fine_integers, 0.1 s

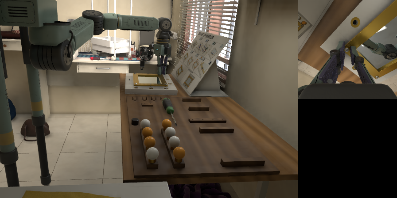R 656 461 56, 1 0 -100, -69 -72 0, 13. Base. Camera 493 -881 366, 7 94 -33, 100 -6 5
65620,46058,5561,-29112,11723,-73,1321,0,0,0

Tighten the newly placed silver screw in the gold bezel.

65719,46071,5461,-31127,3924,-58,1321,-17,0,0
